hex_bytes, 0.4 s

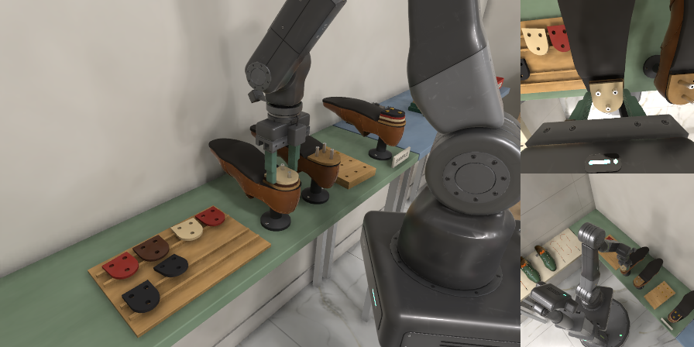R 45 376 653, 0 100 0, 71 0 70, 56. Camera 519, 0 50 86, 100 0 0

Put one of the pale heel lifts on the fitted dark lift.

8058018097FD7F780160C
